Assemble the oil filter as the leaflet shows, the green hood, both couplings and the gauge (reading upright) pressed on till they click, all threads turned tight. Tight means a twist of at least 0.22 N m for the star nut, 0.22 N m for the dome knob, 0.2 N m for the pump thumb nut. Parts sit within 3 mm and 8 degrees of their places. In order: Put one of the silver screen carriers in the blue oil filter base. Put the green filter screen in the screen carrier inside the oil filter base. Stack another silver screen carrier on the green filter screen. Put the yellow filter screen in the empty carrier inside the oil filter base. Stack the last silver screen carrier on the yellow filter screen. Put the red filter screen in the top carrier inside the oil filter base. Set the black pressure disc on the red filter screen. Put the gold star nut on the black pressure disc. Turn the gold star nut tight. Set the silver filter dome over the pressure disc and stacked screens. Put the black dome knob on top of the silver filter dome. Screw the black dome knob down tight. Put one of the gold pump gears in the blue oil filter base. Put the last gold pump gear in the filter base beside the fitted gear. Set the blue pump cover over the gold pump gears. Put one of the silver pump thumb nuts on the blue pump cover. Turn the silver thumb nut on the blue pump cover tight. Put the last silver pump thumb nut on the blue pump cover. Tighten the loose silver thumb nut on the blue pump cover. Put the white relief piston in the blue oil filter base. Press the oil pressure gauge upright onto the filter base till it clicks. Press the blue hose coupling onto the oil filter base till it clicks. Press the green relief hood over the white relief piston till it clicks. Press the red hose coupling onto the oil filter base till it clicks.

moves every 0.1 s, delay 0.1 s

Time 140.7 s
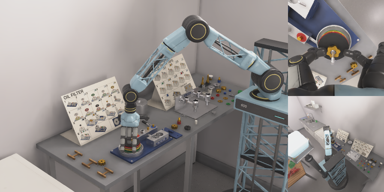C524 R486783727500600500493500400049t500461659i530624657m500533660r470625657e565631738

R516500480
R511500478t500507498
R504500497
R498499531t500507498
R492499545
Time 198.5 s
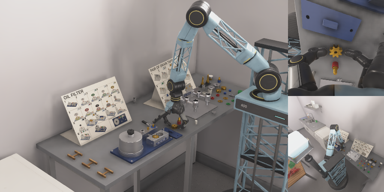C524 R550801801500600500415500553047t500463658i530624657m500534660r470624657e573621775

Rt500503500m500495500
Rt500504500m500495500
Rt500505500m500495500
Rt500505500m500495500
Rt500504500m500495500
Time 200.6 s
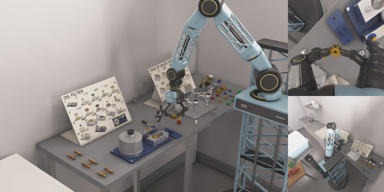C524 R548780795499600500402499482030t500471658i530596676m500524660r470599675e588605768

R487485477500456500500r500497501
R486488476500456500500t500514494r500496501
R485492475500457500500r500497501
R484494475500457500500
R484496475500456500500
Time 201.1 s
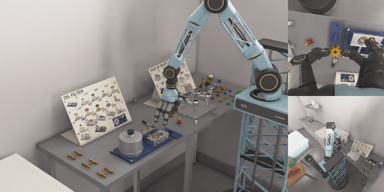C524 R541773783500600500444500417029t500471658i530595676m500524660r470595676e593601767

R483498475500456500500
R483500473499457500500e494505503
R482502472499457500500
R484506472500458500500
R484510474500461501500
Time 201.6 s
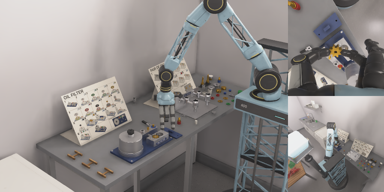C524 R532772769500600500520500402029t500471658i530595676m500524661r470595676e591603768

R487515478499465501500
R491521484499470501500
R495524490500478500500
R498523495500488500500
R500516499
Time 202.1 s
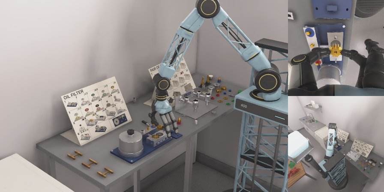C524 R526781759500600500571500430029t500471658i530595676m500524661r470595676e582611771

R500507501
hold
R500499500500500501500
R501499500
hold
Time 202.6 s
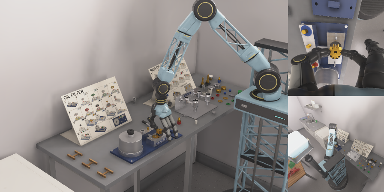C524 R526785759500600500574500433029t500471658i530595676m500524661r470595676e579614771

hold
hold
R500505501501499500500
R501510501501498501500
R501512501
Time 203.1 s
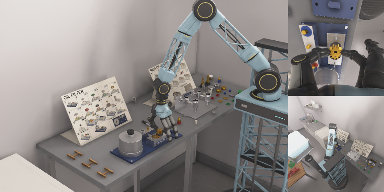C524 R526787759500600500575501433029t500471658i530595676m500524661r470595676e579614770

R500509501
R500505500501500500500
hold
R501500500
hold
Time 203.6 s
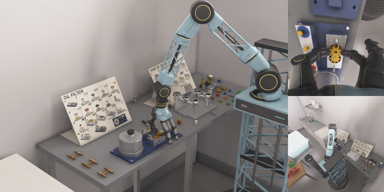C524 R526790759499600501575502434029t500471658i530595676m500524661r470595676e576617769

hold
R500500500t500510495m500484492
R500501500t500503499m500494498
Rt500499500m500500501
Rm500501500
Rt500499500m500502500
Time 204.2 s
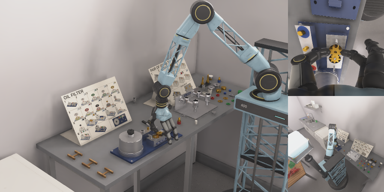C524 R526790759499600501575502434030t500471659i530595676m500524661r470595676e576617768

Rt500498500
Rt500496500m500505500
R500499500t500494499i500510495m500510500r500510495
R500492500t500496499i500517491m500510500r500519489
R501484500500503500500i500520488r500520488
R502481501500512500500i500516489m500501500r500519487
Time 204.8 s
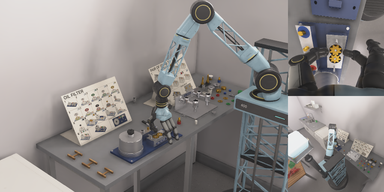C524 R526789759499600501575502434042t500466658i530603673m500532660r470603672e577616769

R502483503500521500500i500513490m500498500r500513491
R503487505500526500500i500510492r500508494
R504489506500528500500t500501501r500504496
R507490508500530499500i500504497
R507491509499533499500r500504496
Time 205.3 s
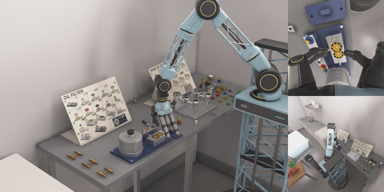C524 R528781761499600502547502412043t500465658i530623659m500532660r470622660e583610766

R508493511499537500500r500503497
R509494513500541500500r500503497
R510495512500543499500r500503497
R509496512500543499500r500503497e504496485
R509497513500543500500r500503497e502497485
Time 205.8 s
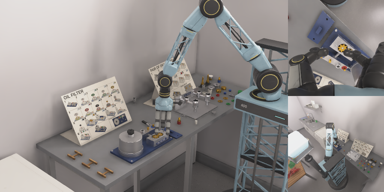C524 R532778767500600501481501402042t500466658i530625657m500532660r470618662e586606761

R509499512500543500500
R510500512500543500500r500503497
R510501513500542499500
R509502513500542500500r500505496
R509503513500543500500r500506495
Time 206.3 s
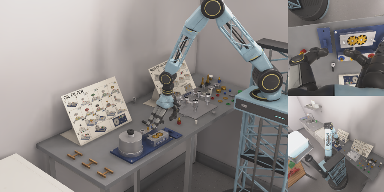C524 R537777773500600500417500444042t500466658i530625657m500532660r470616665e587605756

R510504513500543500500
R510505512500542500500r500505496
R509507511500539500500r500505496
R507508511501536500500r500505496
R507509509500532500500r500504497
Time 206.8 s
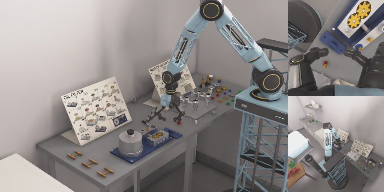C524 R541780780500600499401500516042t500466658i530625657m500532660r470621660e585607752

R506510507500529500500
R505512506500527500500e490510492
R503513504500524500500e489512492
R502516501500517500500e488512498
R501515501501508500500e489510503
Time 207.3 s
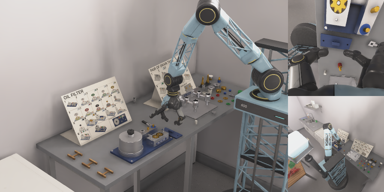C524 R544785783499600499423500564042t500466658i530625657m500532660r470624658e581612749

R500510500e493507504
R499504500500500500500e498502502
R500500500
hold
hold
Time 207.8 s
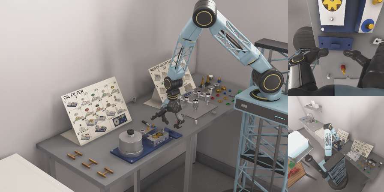C524 R544790783500600500428500569042t500466658i530625657m500532660r470624658e577615750

R500509500500501500500
R500518500
R499523500
R499520500501500500500
R500515499
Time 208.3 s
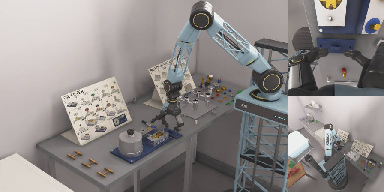C524 R544796783500600500429500570042t500466658i530625657m500532660r470624658e574619753

R500511499
R500506500
hold
hold
Rt500503500m500498500
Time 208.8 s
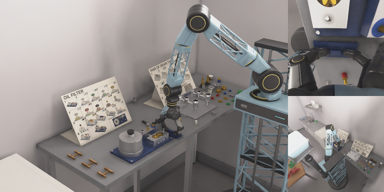C524 R544801783500600501429500570042t500466658i530625657m500532660r470624658e571622755

Rt500506500m500495500
Rm500495500
R500500500m500495500
Rt500503500m500495500
Rt500498500m500495500
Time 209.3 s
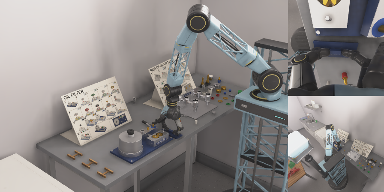C524 R544801783500600501429499570033t500471658i530625657m500527660r470624658e571622755

Rm500495500
Rt500501499m500497499
Rt500507496i500497503m500491495r500498502
Rt500512495i500493506m500485492r500494505
Rt500512494i500492507m500483491r500490508
Rt500512495i500492506m500482491r500491507
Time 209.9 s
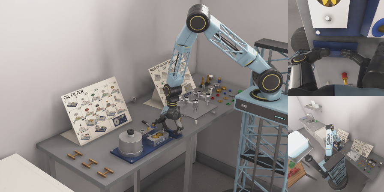C524 R544801783500600501429499570027t500472657i530622659m500522659r470622660e571622755

R500498500i500492506r500492506
R500491500i500492506r500492505
R500482500500503500500i500492505r500492505
R500469498500514500500i500492505r500492505
R499459495500525500500i500495503r500492505
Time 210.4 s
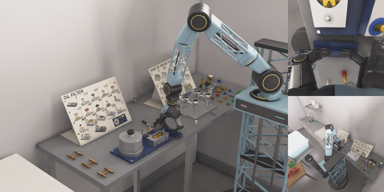C524 R544797784500600501430499571026t500473657i530611668m500522659r470608669e573620753

R497458491500532500500i500494503r500493504
R495463488500534499500
R491469484500535499500i500495503
R486474480500536499500i500495503r500498501
R482479476500537500500
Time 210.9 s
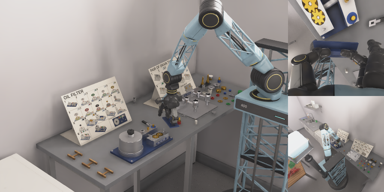C524 R542778779500600500476500597026t500473657i530601673m500522659r470600674e583611733

R479486473500537500500i500498501r500498501
R476492472501537499500
R474498470500537499500
R474503469500535500500e497526458
R478508474500528500500e495525466
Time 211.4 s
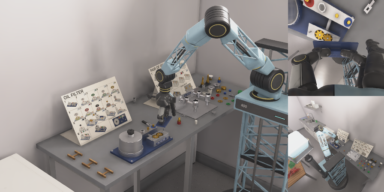C524 R531772765500600500541500591026t500473657i530598675m500522659r470598675e586617710

R484512480500520500500
R491515490500511500500
R497515497
R500510500500500501500
hold
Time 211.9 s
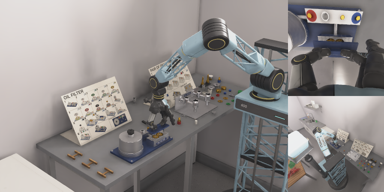C524 R523778756501600500568499574026t500473657i530598675m500522659r470598675e583628699

hold
hold
hold
R499505500499500499500
R498510500
R498513500499500499500
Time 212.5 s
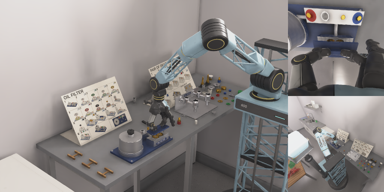C524 R523780756501600500567500574026t500473657i530598675m500522659r470598675e582628700

R499512500
R500511500
R500509500
R500505500
R501502500
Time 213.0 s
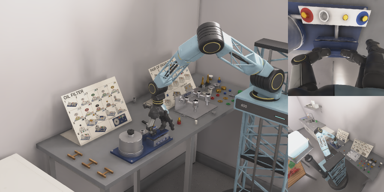C524 R523786756502600499567500574026t500473657i530598675m500522659r470598675e578632701

hold
hold
R501502500t500506498m500490496
R501503500t500500499m500499500
Rt500499500m500501500
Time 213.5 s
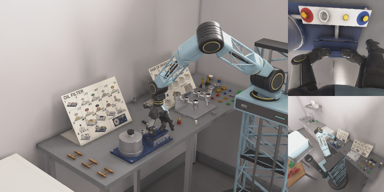C524 R523786756501600498567501574026t500473657i530598675m500523659r470598675e578632702

Rt500499500
Rt500499500m500500499
R500501500t500498500m500500499
R500494500t500495501m500503499
R501485501t500494501m500503500
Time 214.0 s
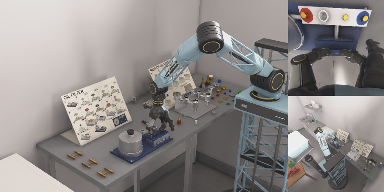C524 R523786756501600498567501574029t500473656i530598675m500524659r470598675e578632702

R503474508500501499500t500496501i500509495m500504501r500509495
R506466518500504499500t500499501i500515491r500516490
R510461533500507500500i500520487r500520487
R514458543500510500500i500517488r500515489e512478515
R518460551500512499500t500501500r500512491
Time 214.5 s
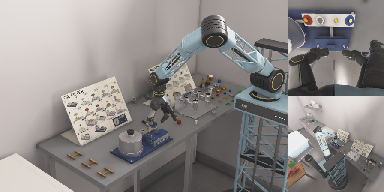C524 R525773763501600499571500570037t500468658i530612668m500528660r470611668e583624705

R518466554500512499500i500506494r500508494
R517475552500510499500i500504496
R515483547500508499500i500505496r500502498
R511489534501505500500i500503497
R507494523501503500500i500505496
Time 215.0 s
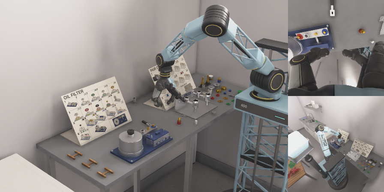C524 R534757789501600498583500556037t500469658i530620661m500529660r470623659e585616716

R504497511i500502498r500503497
hold
R500500500
Rr500504496
hold
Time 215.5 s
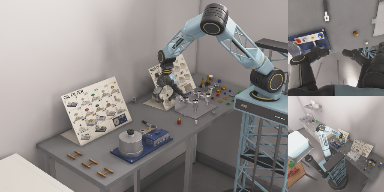C524 R536755795501600498584500554037t500469658i530624657m500529660r470622660e584615720

B493500500
B481500500
B466500500
B454500500
B444500500
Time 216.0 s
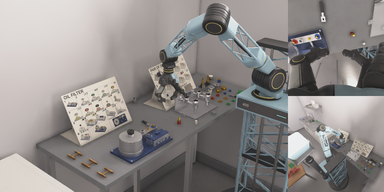C524 R540755800501600499584500554037t500469658i530625657m500529660r470622659e589615724

B438500499
B435500499
B436500500
B440500500
B448500500
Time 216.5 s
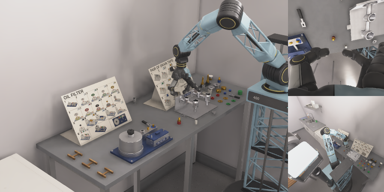C524 R561755824501600498584500554037t500469658i530625657m500529660r470622659e610615748

B459500500
B472500500
B487500499
B497500494
B500500483
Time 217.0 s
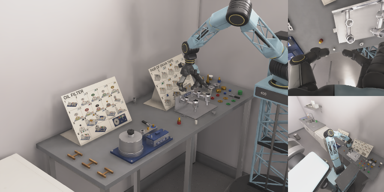C524 R574755838501600498584500553037t500469658i530625657m500529660r470622659e622615762

B500500469
R501499503 B500500456
B501500445
R500500501 B501500436
B500500429
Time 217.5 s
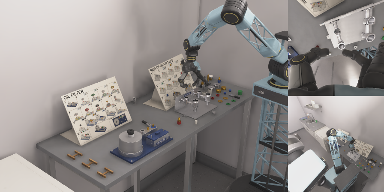C524 R578755854501600499590500543037t500469658i530625657m500529660r470622659e617615773

R501500501 B500500426
B500500425
B500500428
B500500434
B500500443
